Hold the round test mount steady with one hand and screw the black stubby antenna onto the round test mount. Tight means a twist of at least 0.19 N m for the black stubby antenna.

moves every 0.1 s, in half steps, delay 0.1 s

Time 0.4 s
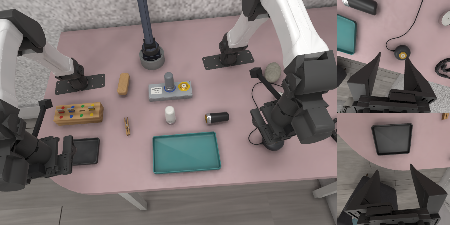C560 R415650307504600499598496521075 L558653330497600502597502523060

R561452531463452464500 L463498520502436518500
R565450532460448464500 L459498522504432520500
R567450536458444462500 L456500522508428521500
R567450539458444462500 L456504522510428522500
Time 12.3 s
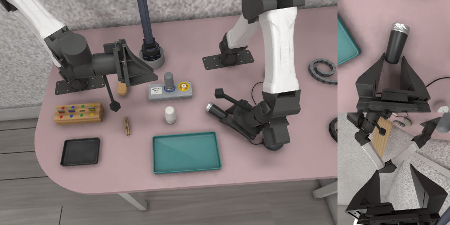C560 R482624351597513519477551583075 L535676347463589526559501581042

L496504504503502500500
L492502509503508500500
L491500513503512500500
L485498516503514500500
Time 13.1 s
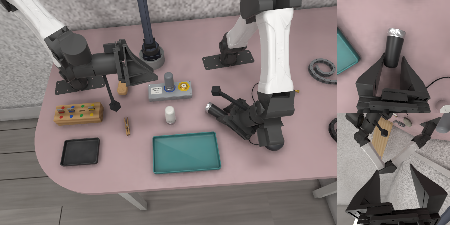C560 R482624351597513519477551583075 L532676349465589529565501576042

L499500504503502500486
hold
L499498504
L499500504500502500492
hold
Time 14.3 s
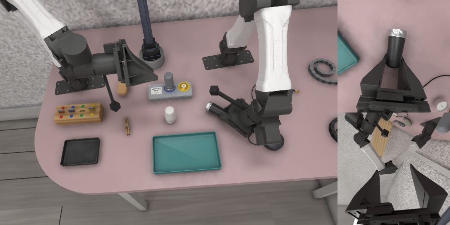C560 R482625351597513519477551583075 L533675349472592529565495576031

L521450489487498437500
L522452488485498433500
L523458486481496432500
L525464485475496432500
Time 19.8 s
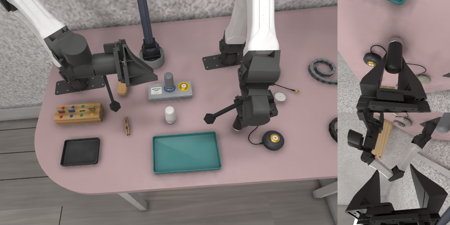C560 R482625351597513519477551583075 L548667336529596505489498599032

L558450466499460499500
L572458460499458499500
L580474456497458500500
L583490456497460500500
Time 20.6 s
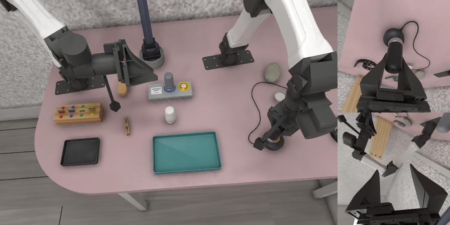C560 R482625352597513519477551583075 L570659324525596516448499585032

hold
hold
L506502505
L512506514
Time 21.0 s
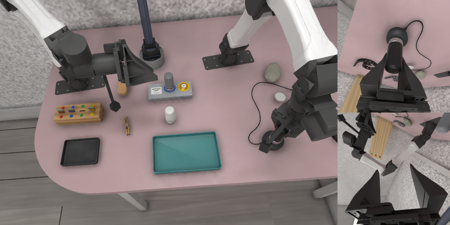C560 R482625351597513519477551583075 L572659323525596516447500585032

L511510515
L505510510497498500500
hold
hold
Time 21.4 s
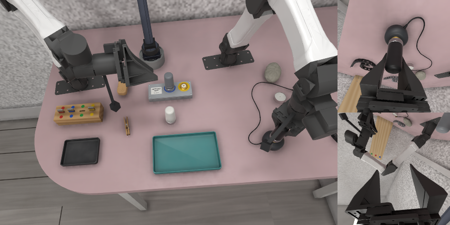C560 R482625351597513519477551583075 L573662325524596517446499584032

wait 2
L501496499
L501498499
L500502500
L500506500
L501508499
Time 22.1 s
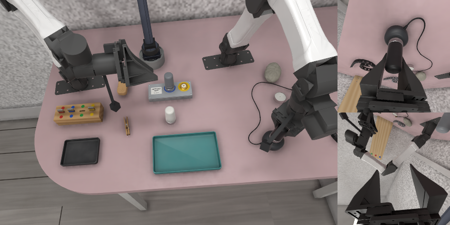C560 R482625351597513519477551583075 L573663325525596516446500584032

hold
hold
L501504499499542501500
L501506496499586501500
L501506493500618500500
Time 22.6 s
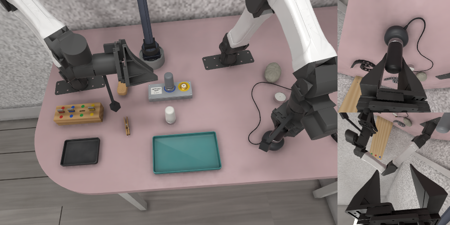C560 R482625351597513519477551583075 L573663325525596514451500587032

L504506493500628497500
L505506494500628497500
L504504493499630499500
L500504494500632500500
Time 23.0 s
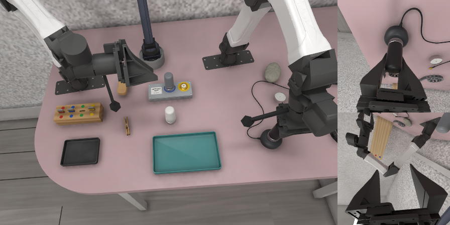C560 R482625351597513519477551583075 L573663324529596494521500598032

L499504501503626500500
L500504506503588497500
hold
hold
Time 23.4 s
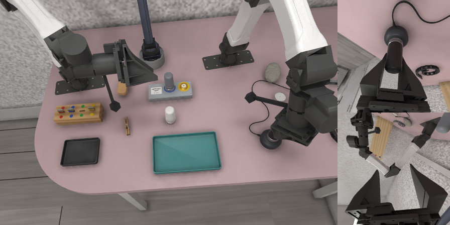C560 R482625352597513519477551583075 L572663322517595475580502560032

L508504512504504498500
hold
hold
R519506493 L508496510504500496490
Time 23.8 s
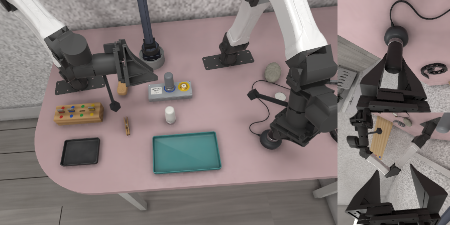C560 R482625351597513519477551583075 L572663322515595473584502554032

R543510485 L509484508503500497500
R572516471 L510466507496498499500
R595520464 L509446502486494504500
R613524459 L503428500475488510500
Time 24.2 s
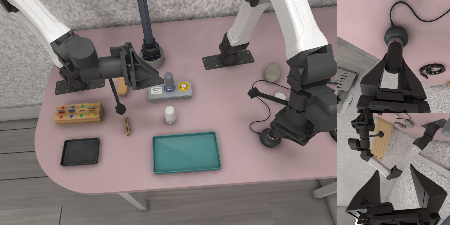C560 R488626349597513520476550583075 L572663323514596475583502555032

R622528457 L497418500467482519500
R627532456 L492414509460478526500
R628536454 L488416516458476532500
R628538454 L487416520456474536500
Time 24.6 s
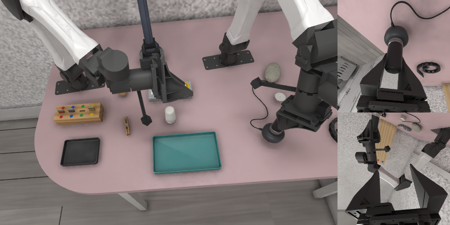C560 R508630342597513519477551583075 L572652325508593463577518561032

R628536454 L485416519455472538500
R625534457 L485416516455472538500
R622534457 L484416515455474535500
R615534459 L485422511459478530500
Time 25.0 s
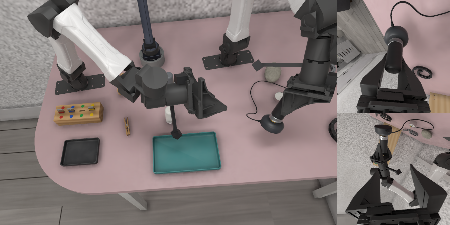C560 R530636333597513519477551583075 L570641330497583445559546566032

R607534462 L488430508464484524500
R588530472 L492448500472490516500
R568524478
R543516488 L497472492
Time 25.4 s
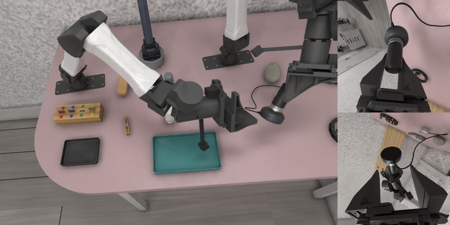C560 R548640326597512519477551583075 L568633333492573432543564564032

R522510493
hold
hold
hold
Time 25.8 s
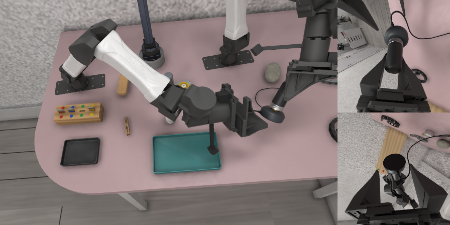C560 R553642325597513520477551583075 L568632334492572431542565563032

hold
hold
R514504505506504503500
R526502510511506502500
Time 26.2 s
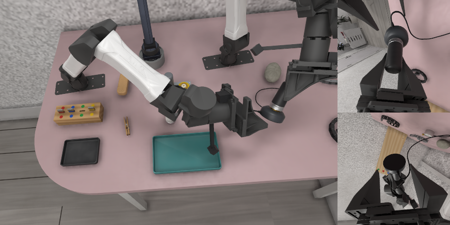C560 R553642325597513520477551583075 L568633334492572431542565563032

R536502514511508502500
R542504514509506502500
R542506511
R541506508
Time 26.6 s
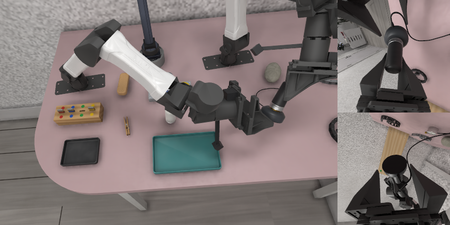C560 R558642327598513517479546586075 L568633334492572431542565564032

R537506507
R531506507501500501460
R520506505501500501460
R511502502500500500460
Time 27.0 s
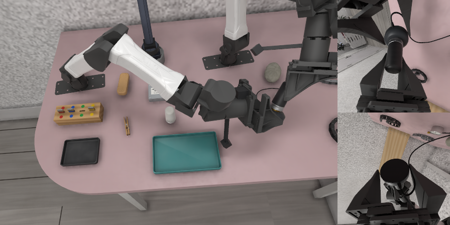C560 R564642328598513516479545587064 L568632333493572431542565563032

R506502503501502499490
R506502503501502499490
R506504503501502499490
hold
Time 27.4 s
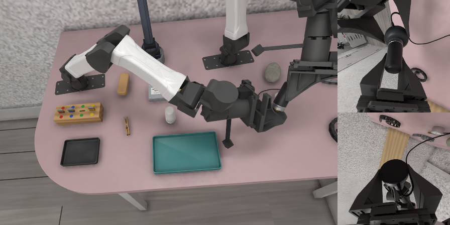C560 R565642328598513517479545587064 L569632333494572431542565564032

hold
hold
hold
R506492503500502497500 L490478491476536479505
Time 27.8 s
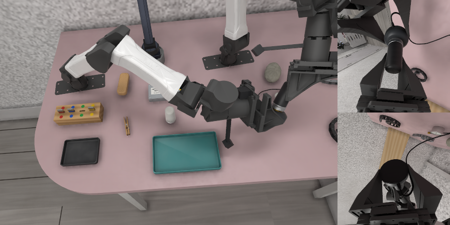C560 R565642328598513517479546587064 L569632333494572431542565564032

R507482501498502496500 L488480492464570454500
R507474501497502492500 L486484495454594437500
R507464501495500490500 L486490498453598433500
R507460501 L486494501463580445500
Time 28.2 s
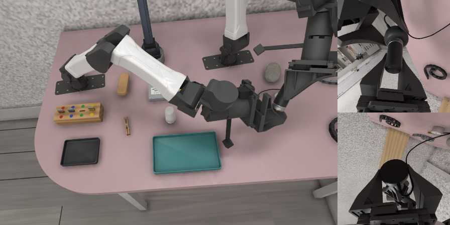C560 R565642328598513517479546587064 L568632333486564425571559538032

R507458501495502487500 L489498501473558462500
R507452498 L492498503480542471500
R508448497494502486500 L492500503483538477500
R508444497 L493502502485536478500
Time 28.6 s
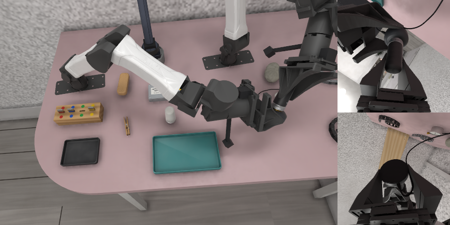C560 R565642328598513517479546586064 L567631333473556422592538496032

R508440497 L492504503485540475500
R510436495494502483500 L493502505477556460500
R510434495 L493500505465576444500
L495500506458592433500
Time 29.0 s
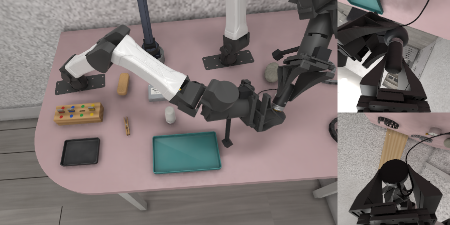C560 R565643328597514517478545587064 L566632333463553424593520469032

L497502506455596427500
L500504506455598424500
L502504504460586431523
L507504501487528475500
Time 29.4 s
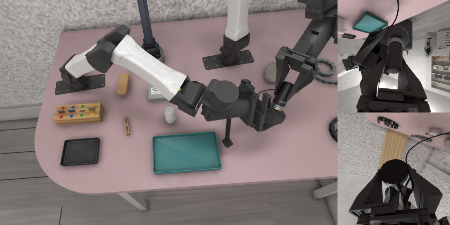C560 R565643329597514518478545586064 L565631334444553436560473425032

L511502497518462525500
L510500495540416560500
L507500495548396576500
L506498497551390581500
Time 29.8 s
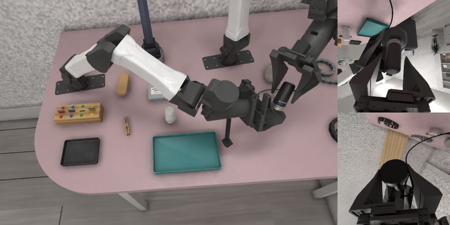C560 R565643328598514517478545587064 L566632334446554435565477427055

L508498497549388583500
L507500498549388583500
L506500500549388583500
L504500498551390581500
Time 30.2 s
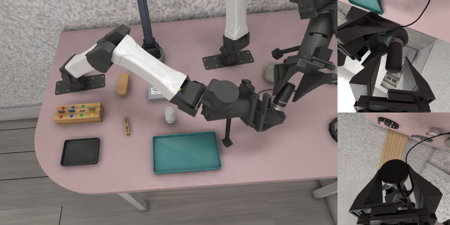C560 R565643328598514517478545587064 L567632333468556423593533485055

L503502500549390580500
L504502501549388580500
L504500501549390580500
L504500501549390580500
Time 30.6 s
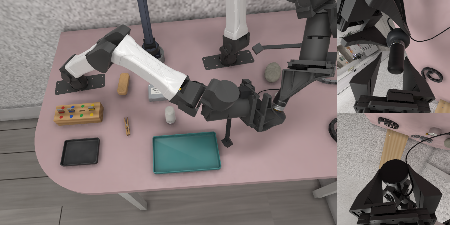C560 R565643329598514517478545587064 L567633334488569429553565554055

L501502501551390581500
L500502503551390581500
L502502504549396577500
L502500504535426553500
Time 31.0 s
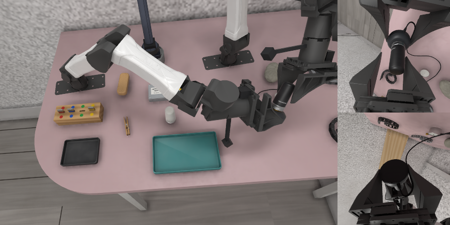C560 R565643328598514517478545587064 L567633334492584447475550583055

hold
hold
L501500499
L501500499501498501495
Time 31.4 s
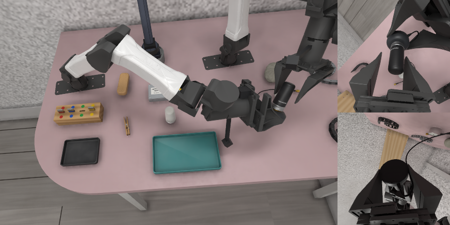C560 R565643328598514517478545587064 L567633335487589457440528575055

L506502500
L508504500500500500479
L506504500
hold
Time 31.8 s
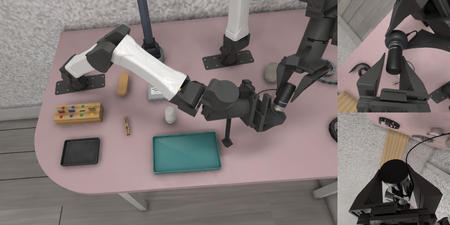C560 R565643328598514516480545587064 L567634335486590458440526575033

L513500495498498496493
hold
hold
L511500494495504493504
